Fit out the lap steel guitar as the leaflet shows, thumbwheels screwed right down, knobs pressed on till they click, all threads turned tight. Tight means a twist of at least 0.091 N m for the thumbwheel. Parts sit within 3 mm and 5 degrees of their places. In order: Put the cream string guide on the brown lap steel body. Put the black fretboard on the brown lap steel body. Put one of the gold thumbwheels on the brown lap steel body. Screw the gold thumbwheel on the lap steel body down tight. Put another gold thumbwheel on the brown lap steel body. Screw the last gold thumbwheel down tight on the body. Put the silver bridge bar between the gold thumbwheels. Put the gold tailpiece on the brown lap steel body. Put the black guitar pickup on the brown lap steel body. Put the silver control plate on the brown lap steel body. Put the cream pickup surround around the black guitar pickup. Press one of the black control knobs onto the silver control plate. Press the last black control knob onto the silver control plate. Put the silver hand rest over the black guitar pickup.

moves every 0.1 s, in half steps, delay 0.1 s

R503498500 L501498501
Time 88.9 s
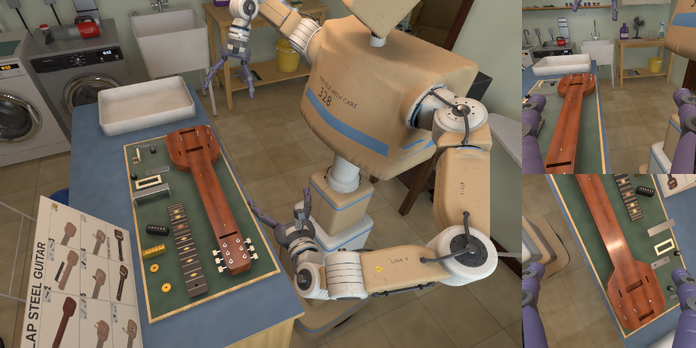C546 R472624463477590463403478506126t500426646i500574647e480570540 L510648370473507596596500527126t500575646i500426647e587622316

R503492500e492502494 L504492502
R503478503e490492493 L504478502e490490507
R503462503e493472496 L503462500e484480509
R503452500e499458496 L503450503e484470509
R503446500e499454496 L503446503e486466508
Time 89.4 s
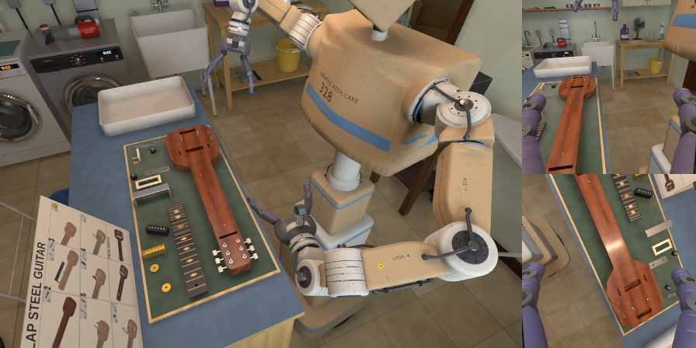C546 R472617463477590463403478506126t500426646i500574647e479565540 L510641370473507596596500527126t500575646i500426647e585618317

R504450502e499456496 L503448503e486464508
R504456502e497460497 L503456503e484464509
R503460500e497460497 L503458503e483464508
R501470501e496466498 L503470503e481466509
Re496480498 Le481480509
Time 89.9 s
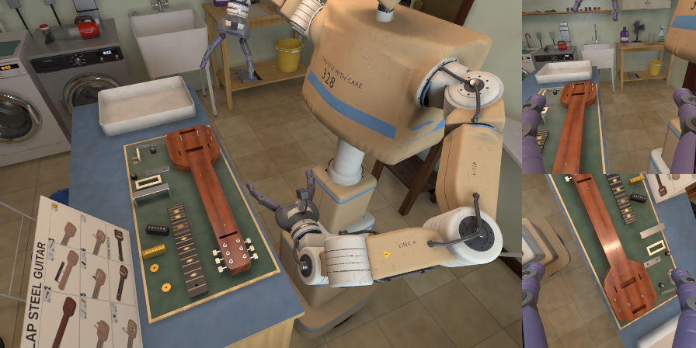C546 R472606463477590463403478506126t500426646i500574647e479554540 L510630370473507596596500527126t500575646i500426647e583610319

hold
hold
hold
L504494502
hold
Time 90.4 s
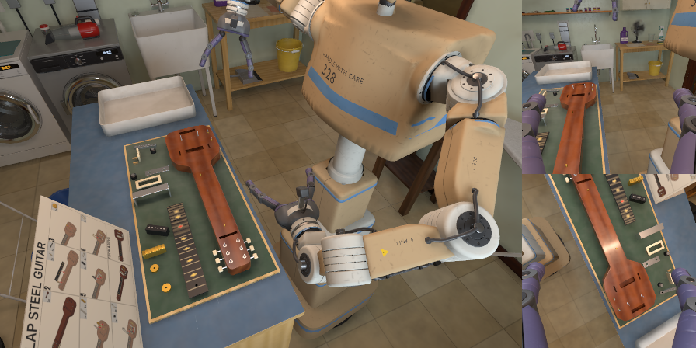C546 R472606463477590463403478506126t500426646i500574647e479553540 L510630370473507596596500527126t500575646i500426647e582609320

R503496500 B499498503
B496494507
B493489512
B490484517
B487480522
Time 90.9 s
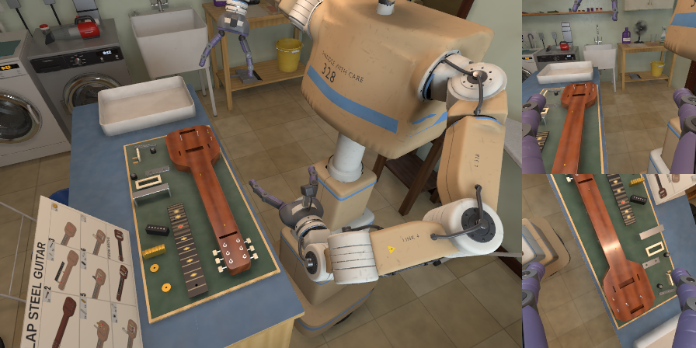C546 R472606464479590462403478503126t500426646i500574647e476553542 L513630373470507595595500530126t500575646i500426647e586609325

B485476527
B482472532
B480468535
B478464540
B477461543
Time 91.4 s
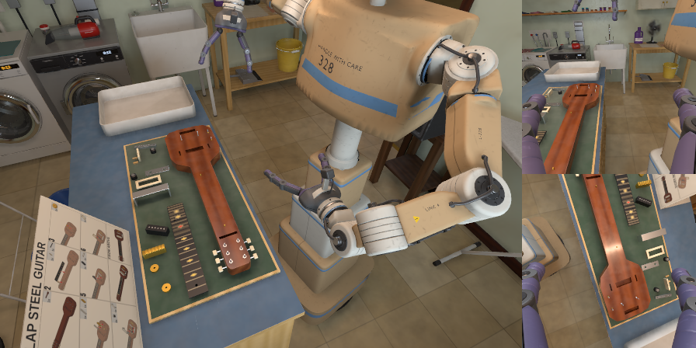C546 R470606470483590460403478491126t500426646i500574647e465553547 L522630384458507591591500542126t500575646i500426647e601609346

B475458546
B473455550
B471452553
B470451554
B470449555
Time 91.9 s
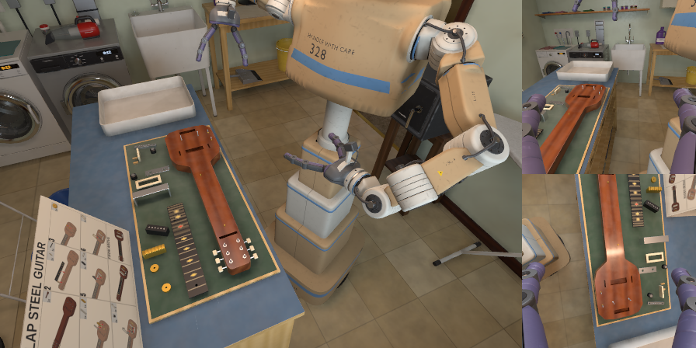C546 R467606479491590457406478473126t500426646i500574647e447553553 L533630404442507581581500558126t500575646i500426647e618609381

B469447558
B469447559
B468446559
B468446559
B469448558
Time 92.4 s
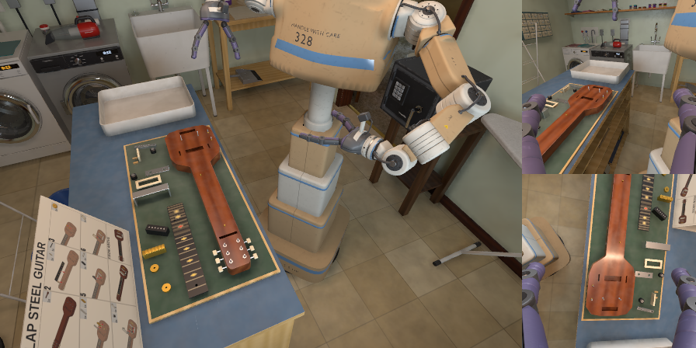C546 R460606487501590456414478453126t500426646i500574647e425553556 L541630429426507567567500574126t500575646i500426647e629609425

B469447558
B470448556
B471451553
B472453551
B473455550
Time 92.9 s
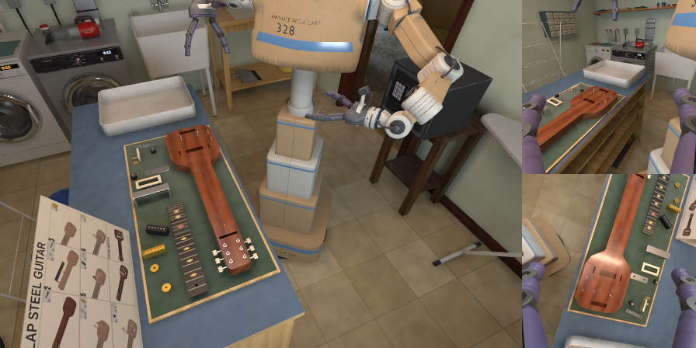C546 R452606494510590458426478437126t500426646i500574647e404553554 L544630454414507550550500586126t500575646i500426647e631609467

B475458547
B476460544
B478465539
B481469535
B483472531
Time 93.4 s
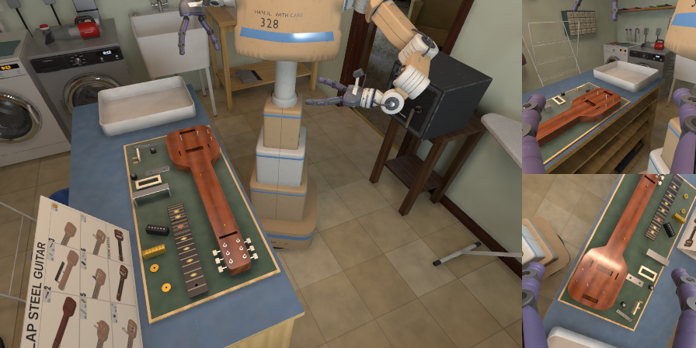C546 R446606498516590460437478426126t500426646i500574647e389553549 L543630472407507536536500593126t500575646i500426647e626609499

B486476526
B487480522
B490485517
B493490512
B497494506
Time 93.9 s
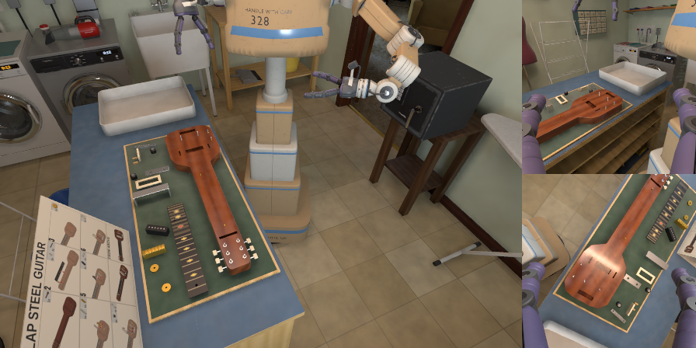C546 R442606499519590461442478421126t500426646i500574647e382553546 L541630481405507529529500596126t500575646i500426647e622609514

hold
hold
hold
hold
hold
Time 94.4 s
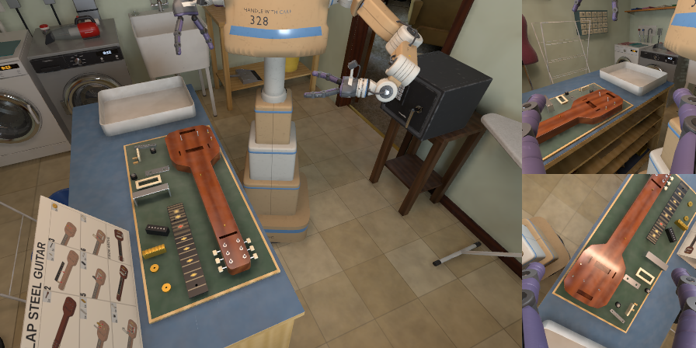C546 R442606499519590461443478421126t500426646i500574647e381553546 L541630481404507529529499596126t500575646i500426647e622609515

hold
hold
hold
hold
R503498503
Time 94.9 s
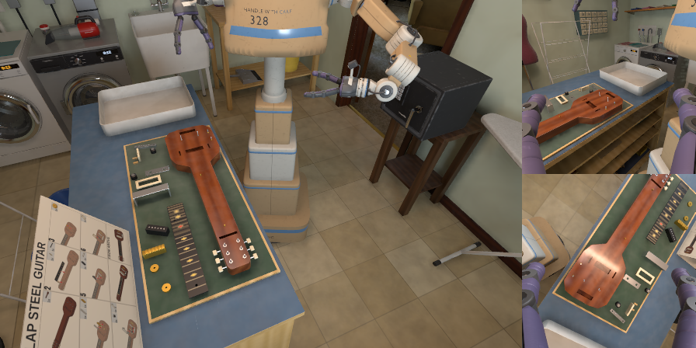C546 R442606499519590461443478421126t500426646i500574647e382553546 L541630481404507529529499596126t500575646i500426647e622609515

R507498499499502496500
R510498493499506493500
R513498491499508490500
R519498488499510487500e499518482
R522498482498512483500e501524480
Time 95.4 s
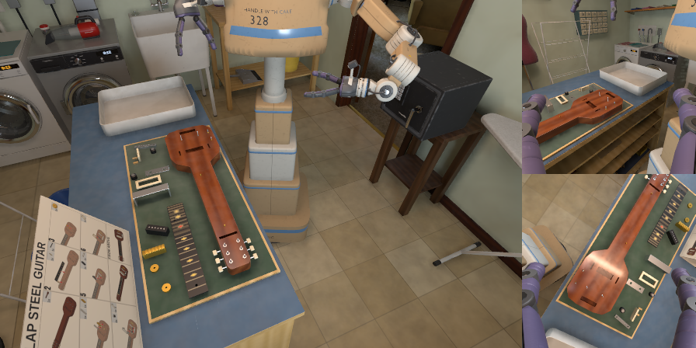C546 R445606496523588459437482425126t500426646i500574647e382555544 L541630481404507529529500596126t500575646i500426647e622609515

R525500480499514479500e499526482
R525500477499516476500e496530484
R529498473500520473500e496532481
R531498469501524469500e501534480
R529498467504528466500e498540480
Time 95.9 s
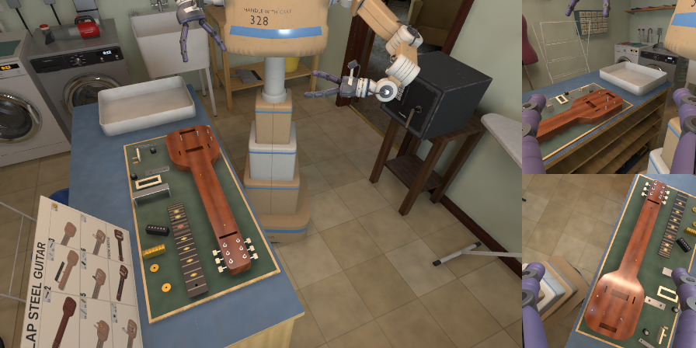C546 R453606489536582455423499437126t500426646i500574647e381562539 L541630481404507529529500596126t500575646i500426647e622609515

R528500463504530463500e501544480
R524498458504534461500e498550483
R520498457506538456500e498552489
R512502454509542454500e496558493
R505504449510548449500e497564494
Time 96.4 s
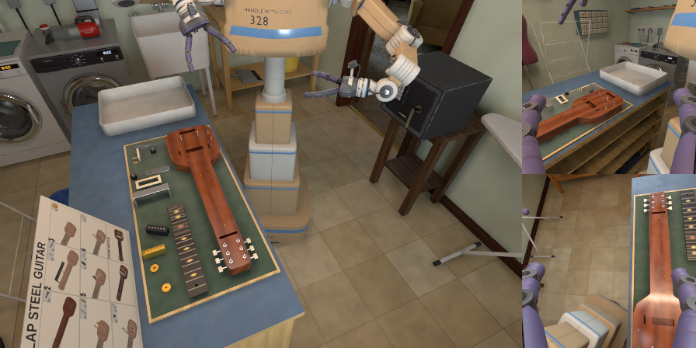C546 R459607476548569446412535467126t500426646i500574647e381575536 L541630481404507529529500596126t500575646i500426647e622609515

R495506447512552448500e499564499
R484512444515556445500e498568504
R469520444517560445500e500566508
R452526443517564445500e497568517
R437536447517568445500e501570521
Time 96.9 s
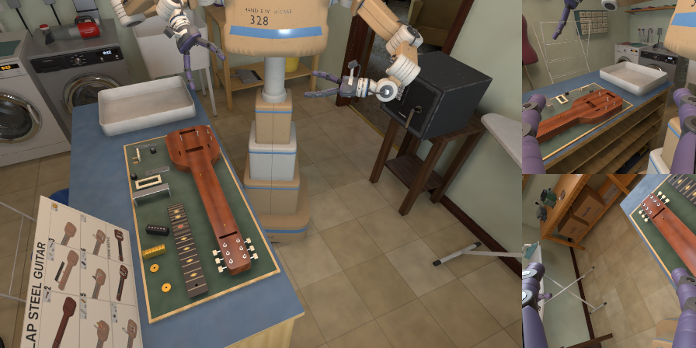C546 R453611460546555431436575518126t500426646i500574647e380592537 L541630481404507529529500596126t500575646i500426647e622609515

R420548452519574444500e499570528
R404560461520578443500e499568537
R385574473520582446500e500566544
R367586487519586450500e503562550
R353598503519592453500e502556552
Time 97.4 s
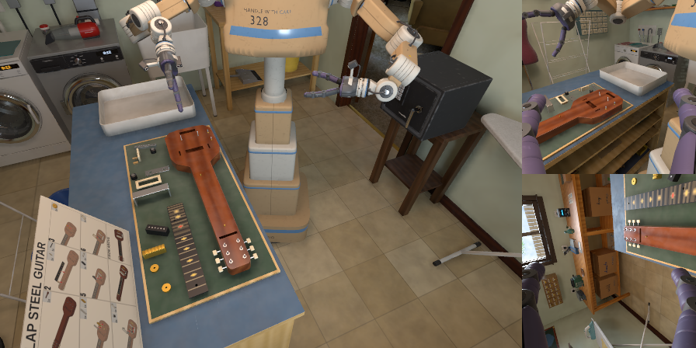C546 R424629450517553417508583555126t500426646i500574647e380609548 L541630481404507529529500596126t500575646i500426647e622609515

R341610523518596458500e505552553
R321626549518602464500e509552557
R303640582517610471500e513552561
R276648621514636471500e528564559
R300610626498652466500e553582530
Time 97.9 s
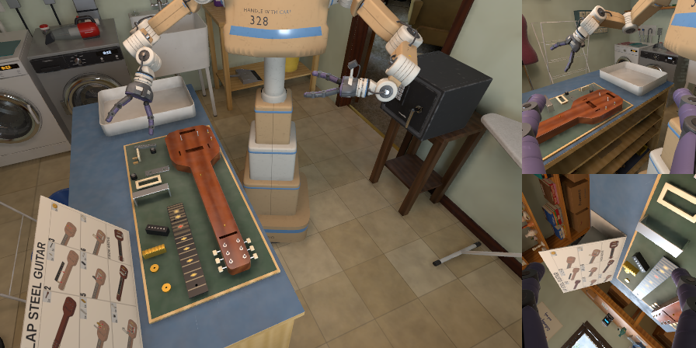C546 R372664466462569438578560519126t500426646i500574647e382622565 L541630481404507529529499596126t500575646i500426647e622609515

R391542571476640460500e577588477
R487482501462618453500e593576424
R550440451455596449500e597548390
R576424438455582443500
R575424449456584429500
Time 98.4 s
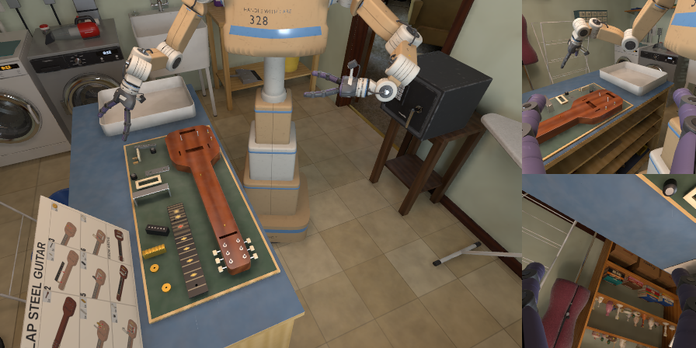C546 R366662468450580467566510425126t500425646i500574647e406640548 L541630481404507529529499596126t500575646i500426647e622609515

R549442479462586421500
R511474512469584425500
R479502536477578434500e523482460
R461522552482572443500e506486478
R460530557485566449500
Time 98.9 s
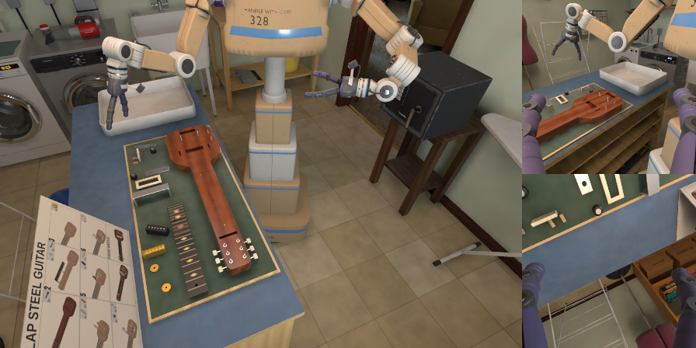C546 R368659471485594468488466407126t500425646i500574647e419636532 L541630481404507529529500596126t500575646i500426647e622609515

R465534557488562451500
R474534554492556456500
R483534552492554459500
R488534546493548463500
R496532539494542464500
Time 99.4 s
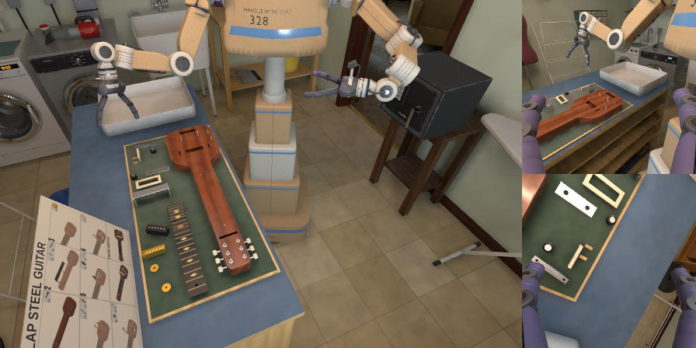C546 R362669485507592461431476431126t500425646i500574647e418636533 L541630481404507529529500596126t500575646i500426647e622609515

R500526535494538467500
R503524530495534472500
R503520524497526476500e499498496
R505516520496522479500e499496496
R507512516498518483500e499498499
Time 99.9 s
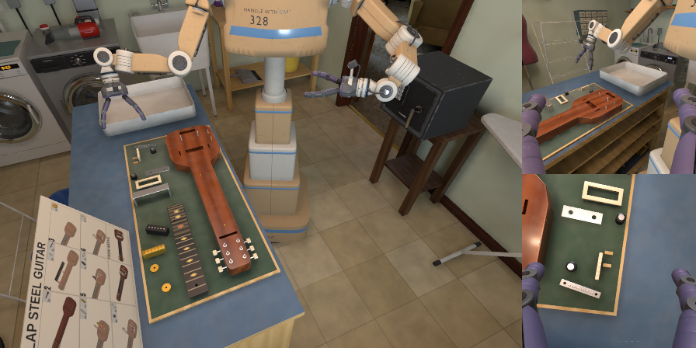C546 R363676491518586453411494455126t500425646i500574647e418636532 L541630481404507529529499596126t500575646i500426647e622609515

R505508512499512487500
R505504509499508493500
R503500506500504497500
hold
hold
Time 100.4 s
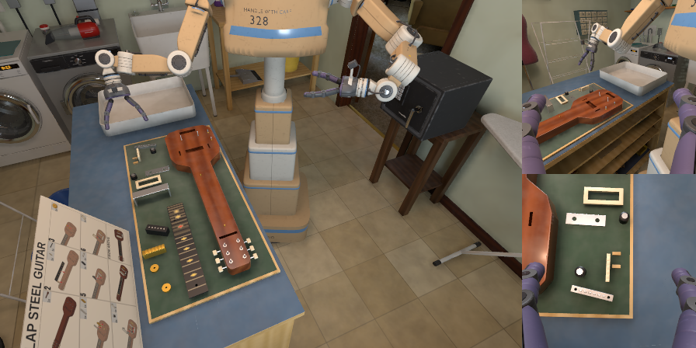C546 R363677493521585451408500461126t500425646i500574647e418636533 L541630481404507529529500596126t500575646i500426647e622609515

hold
hold
R501496504
R501494504
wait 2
R503496503
hold
R503514503t500511500i500489500
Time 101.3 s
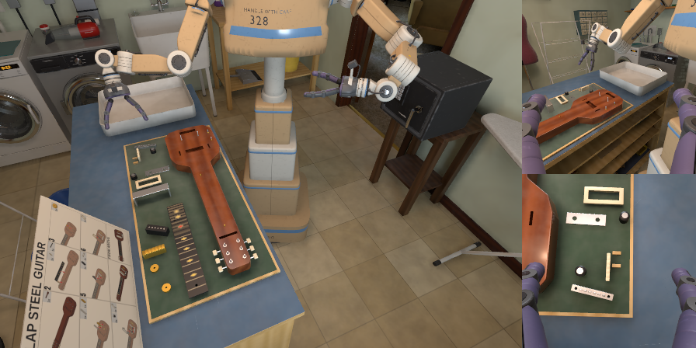C546 R363677493520585451408500461126t500425646i500574647e418636532 L541630481404507529529500596126t500575646i500426647e622609515

R501548501t500512500i500488500
R500576503t500511500i500489500
R501588504t500507499i500490499
R501584504t500506500i500489500
R501568504t500505500i500489500
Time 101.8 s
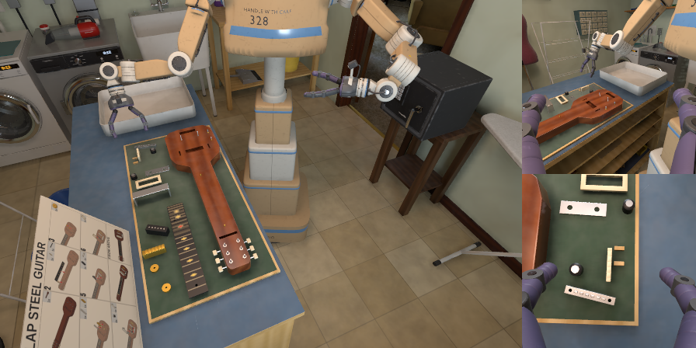C546 R364694493521585451408501461100t500441646i500557647e417639537 L541630481404507529529500596126t500575646i500426647e622609515

R501550504t500506500i500488500
R501522501t500507500i500489500
R501502501t500508500i500488500
Rt500508500i500488500
Rt500508500i500488500
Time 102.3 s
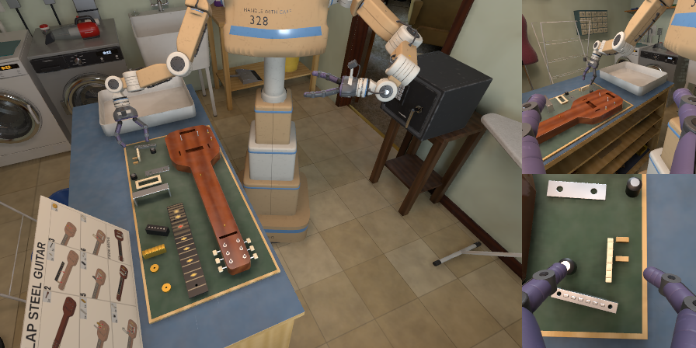C546 R363703493521585451408500461072t500451646i500540647e416640539 L541630481404507529529500596126t500575646i500426647e622609515

Rt500508500i500488500
Rt500508500i500488500
Rt500511500i500487500
Rt500512500i500494500
Rt500512500i500495500
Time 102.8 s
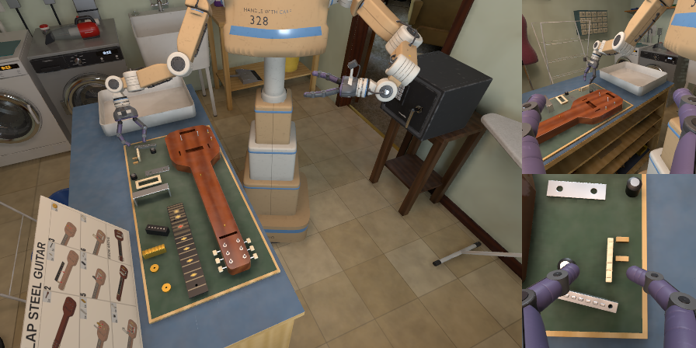C546 R364703493521585451408500461040t500465646i500522647e416640539 L541630481404507529529500596126t500575646i500426647e622609515

Rt500512500
Rt500504499i500491498
Rt500514495i500477491
R501502501t500506498i500493497
R501518501t500513496i500487494
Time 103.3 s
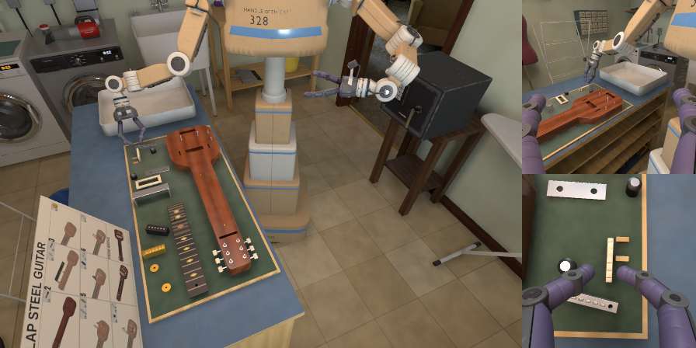C546 R364703493521585451408500461007t500483644i500507643e416640539 L541630481404507529529500596126t500575646i500426647e622609515

R501530501499502501500t500496503i500513505
R501534501t500495503i500513505
R501532501
R500524503
R500516503
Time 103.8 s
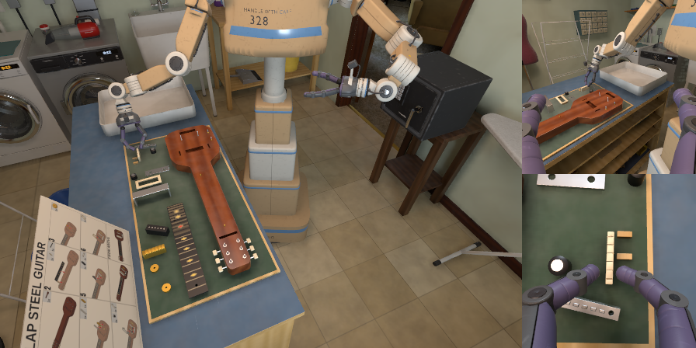C546 R364711493520585451408500462019t500481646i500517646e413640541 L541630481404507529529500596126t500575646i500426647e622609515

R500506503
R503500503500500500500
hold
R501496501t500505500i500495500
hold
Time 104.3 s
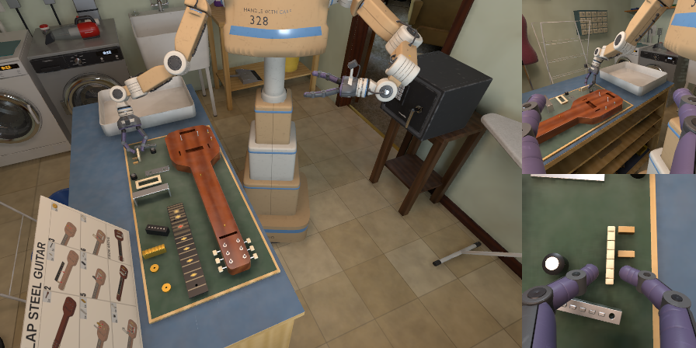C546 R364713493520585451407500462019t500482646i500518647e412640542 L541630481404507529529500596126t500575646i500426647e622609515

Rt500505500i500495500
Rt500505500i500495500
Rt500505500i500495500
Rt500505500i500494500
Rt500501499i500498499
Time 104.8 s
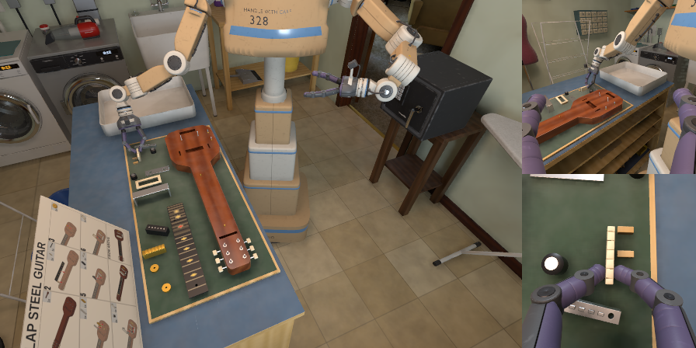C546 R363713493520585451407500462005t500489646i500511647e412640542 L541630481404507529529500596126t500575646i500426647e622609515

Rt500513493i500479489
Rt500525485i500464476
Rt500531480i500457467
hold
hold
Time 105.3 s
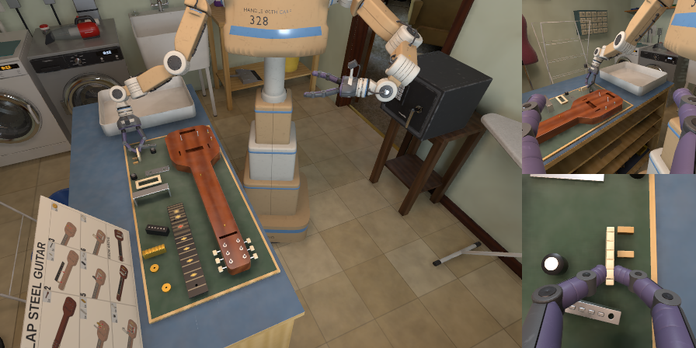C546 R363713493520585451407500462001t500492645i500509646e412640542 L541630481404507529529500596126t500575646i500426647e622609515

R503488503
R503478503
R501462501
R501448501
R501432501
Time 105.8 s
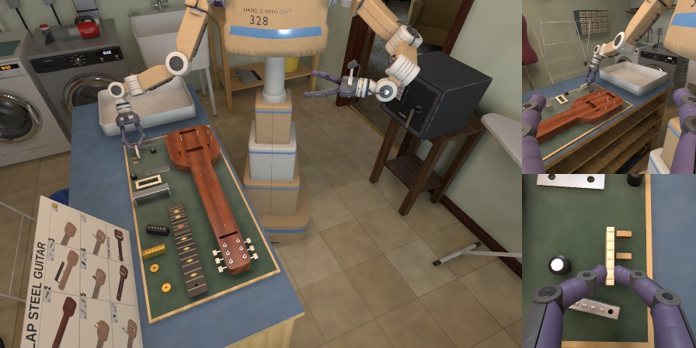C546 R363706493520585451407500462001t500492645i500509646e415640540 L541630481404507529529499596126t500575646i500426647e622609515

R501424501
R501426501
R501436501
R503462500
R501484501
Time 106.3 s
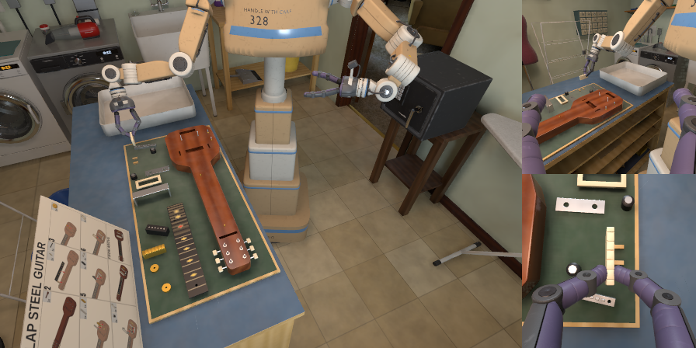C546 R364691493520585451407499462001t500492645i500509646e419639535 L541630481404507529529500596126t500575646i500426647e622609515

hold
hold
hold
B503501501
B508504503
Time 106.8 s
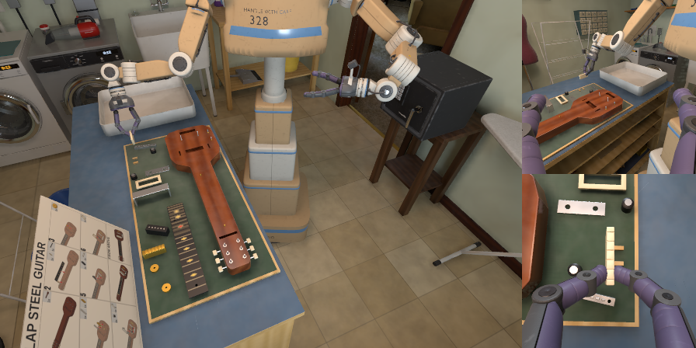C546 R364690493520585451408500462001t500492645i500509646e418639535 L541630481404507529529500596126t500575646i500426647e622609515

B513507505
B519510507
B525512509
B529515510
B533517512
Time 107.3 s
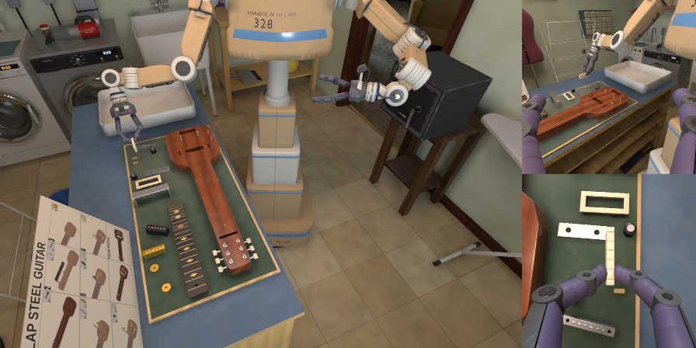C546 R371690477522585451409500459001t500492645i500509646e425638521 L549630470404507526526499597126t500575646i500426647e629609506

B537519513
B540521514
B543522515
B543522516
B544523516
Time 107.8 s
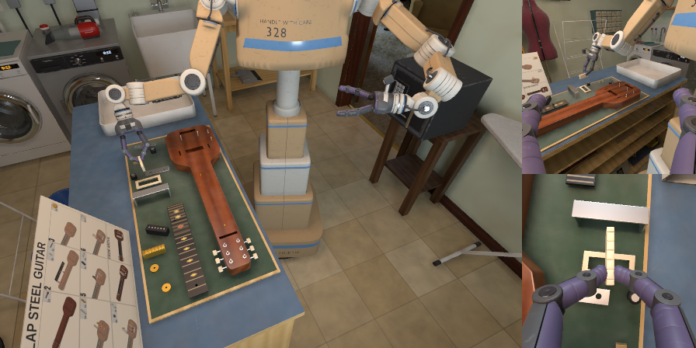C546 R387690448524585453411500455001t500492645i500509646e439638495 L565630451402507521521499598126t500575646i500426647e643609491

B544523516
B543522515
B540520514
B538519514
B535518513
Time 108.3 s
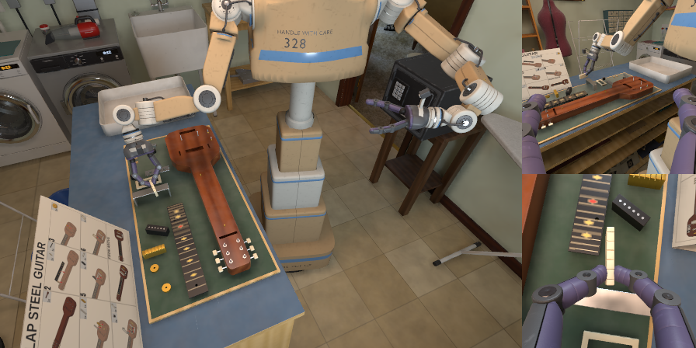C546 R406690419527585454414500450001t500492645i500509646e454639468 L583630431401507515515499599126t500575646i500426647e659609476

B531516511
Rt500528482i500457467 B526514509
B522511508
B517508506
B511505504
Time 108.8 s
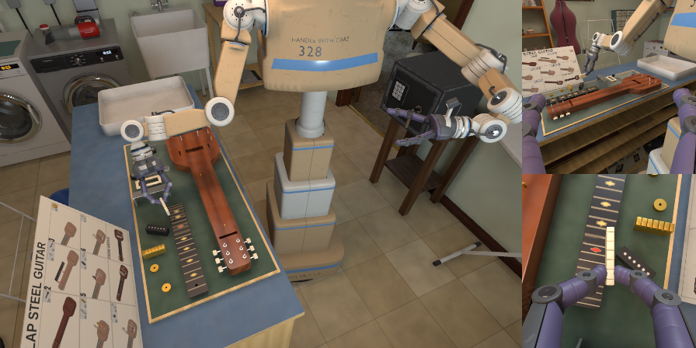C546 R418690402528585455415500447001t500492645i500509646e464639453 L595630420401507512512499599126t500575646i500426647e669609468

hold
hold
hold
hold
hold
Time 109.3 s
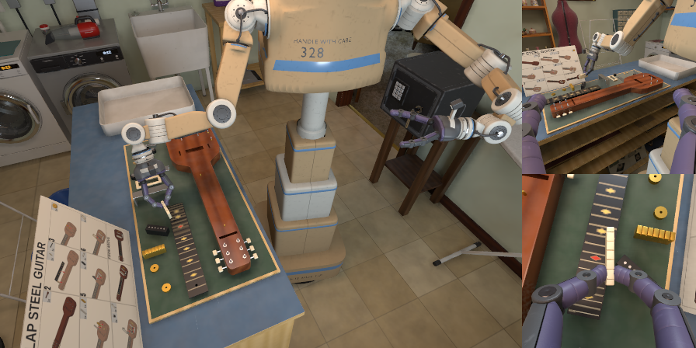C546 R419690400528585455416500447001t500492645i500509646e465639451 L595630420401507512512500599126t500575646i500426647e670609467

hold
hold
hold
R523498498501514501500
R546498490501528501500
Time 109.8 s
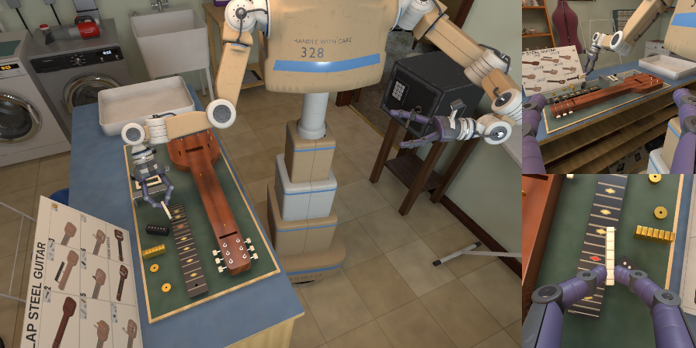C546 R420691400526585454413500450001t500492645i500509646e468639452 L595630419401507512512500599126t500575646i500426647e670609467

R554498488501534501500
R551496490504536502500
R547498492504536502500
R541498492501536501500
R540498490501538501500
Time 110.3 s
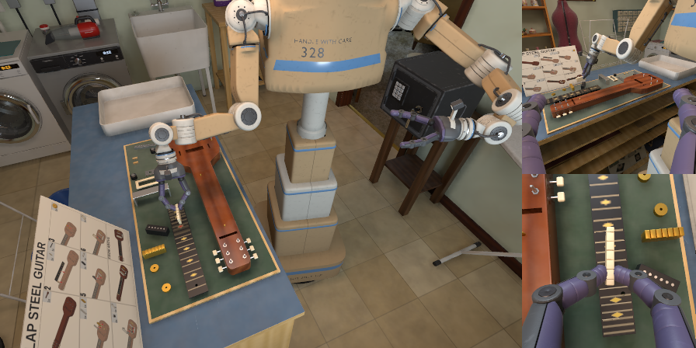C546 R433691396509587451402499481001t500492645i500509646e487645458 L596630419401507512512500599126t500575646i500426647e670609467

R539498491503536500500
R539498491503536500500
R536498491503536500500
R536498491501536499500
R536498491500536500500
